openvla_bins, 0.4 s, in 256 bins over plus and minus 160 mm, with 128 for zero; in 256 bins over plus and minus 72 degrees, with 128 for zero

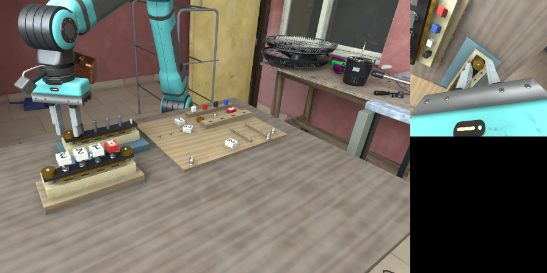R -315 -15 685, -5 88 47, -99 -9 6, 29. Camera 402, 5 -88 -47

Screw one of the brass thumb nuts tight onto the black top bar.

129 114 120 128 125 127 68
